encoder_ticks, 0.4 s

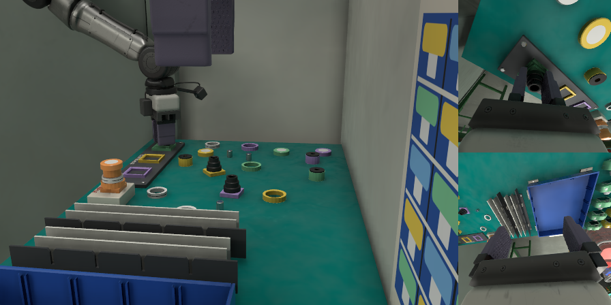R joints 28 46 -50 121 50 -98 57, 385 -229 280, 0 0 -100, 0 -100 0, 94. L joints -35 31 -4 100 26 -62 43, 157 391 33, 0 0 -100, 54 -84 0, 28. Torso joints 605. Base. Camera 467 -595 302, -15 95 -29, 99 16 -1
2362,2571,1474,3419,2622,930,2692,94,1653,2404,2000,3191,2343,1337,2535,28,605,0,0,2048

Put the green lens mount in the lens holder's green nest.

2362,2571,1475,3420,2622,930,2693,94,1651,2410,1993,3193,2343,1342,2524,19,605,0,0,2048
